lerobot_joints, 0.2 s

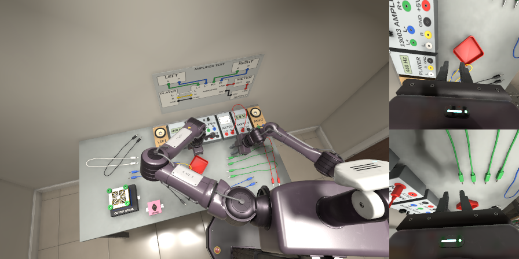R joints 43 1 -64 57 -59 -24 22, 454 147 872, -4 48 -87, -100 -9 0, 27. L joints 85 67 -114 101 -60 -10 -132, 427 359 933, 4 2 -100, -96 -28 -4, 27. Torso joints 874. Base. Camera -19 360 2067, 45 1 -89, 2 -100 0
{"right_j1.pos": 43.4, "right_j2.pos": 1.5, "right_j3.pos": -64.2, "right_j4.pos": 57.4, "right_j5.pos": -59.1, "right_j6.pos": -23.9, "right_j7.pos": 22.5, "right_grip.pos": 24, "left_j1.pos": 84.8, "left_j2.pos": 66.9, "left_j3.pos": -114.1, "left_j4.pos": 100.6, "left_j5.pos": -60.4, "left_j6.pos": -9.6, "left_j7.pos": -131.7, "left_grip.pos": 24, "t1.pos": 873.7, "forward.pos": 0.0, "left.pos": 0.0, "turn_left.pos": 0.0}

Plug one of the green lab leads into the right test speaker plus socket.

{"right_j1.pos": 43.8, "right_j2.pos": 0.4, "right_j3.pos": -66.0, "right_j4.pos": 53.8, "right_j5.pos": -59.4, "right_j6.pos": -21.0, "right_j7.pos": 17.4, "right_grip.pos": 24, "left_j1.pos": 84.8, "left_j2.pos": 66.9, "left_j3.pos": -114.1, "left_j4.pos": 100.6, "left_j5.pos": -60.4, "left_j6.pos": -9.6, "left_j7.pos": -131.7, "left_grip.pos": 24, "t1.pos": 873.7, "forward.pos": -0.1, "left.pos": 0.0, "turn_left.pos": 0.0}
